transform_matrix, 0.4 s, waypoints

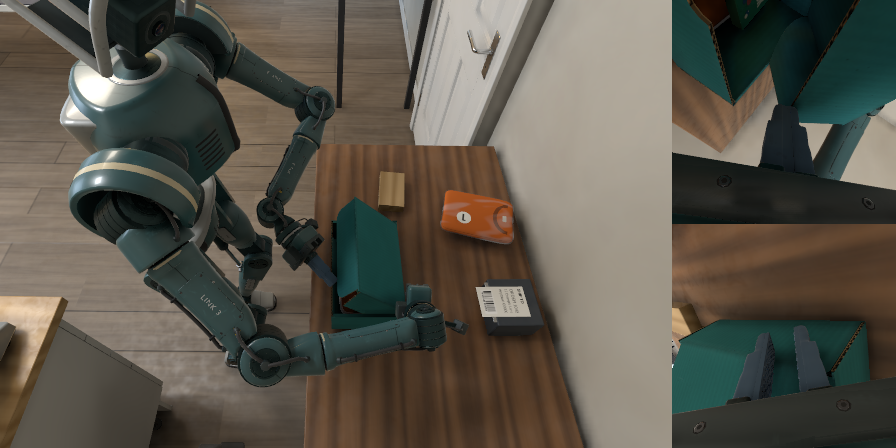R 546 -217 78, 4 59 -81, -3 -81 -59, 20. L 355 -195 144, 68 -67 -30, 41 1 91, 0. Base. Camera 355 -583 959, 1 55 -83, 100 0 1
right matrix: 0.999 -0.031 0.043 0.546 -0.050 -0.807 0.589 -0.217 0.017 -0.590 -0.807 0.078; gripper: 0.020
left matrix: 0.610 0.409 0.679 0.355 0.741 0.010 -0.672 -0.195 -0.282 0.912 -0.297 0.144; gripper: 0.000
base: 0.000 0.000 0.000

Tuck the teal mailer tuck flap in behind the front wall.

right matrix: 0.999 -0.034 0.042 0.544 -0.052 -0.806 0.589 -0.217 0.014 -0.591 -0.807 0.076
left matrix: 0.477 0.627 0.615 0.321 0.787 0.007 -0.617 -0.196 -0.392 0.779 -0.490 0.199
